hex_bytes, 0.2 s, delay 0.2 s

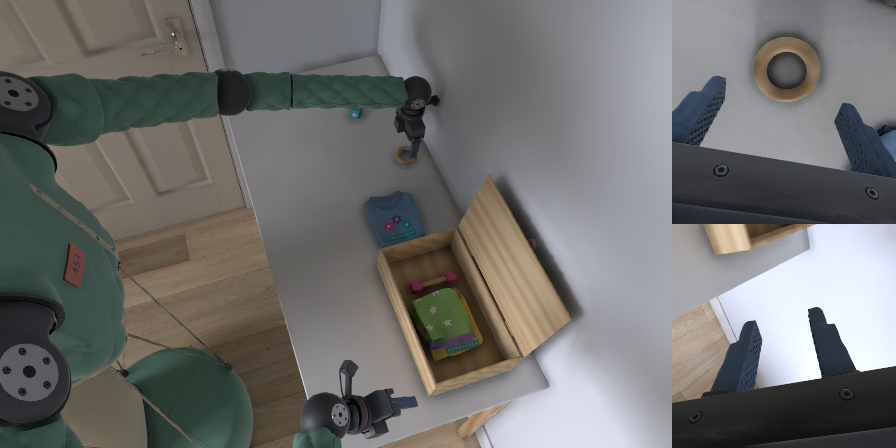R 127 1128 239, 73 64 23, 61 -77 19, 40. L 208 1301 1060, 0 100 1, 30 1 -95, 92. Base. Camera 2155, -1 86 51, 100 1 0

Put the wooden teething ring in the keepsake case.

800800800800800800A1D80D7FE8B97F780B800309800800800
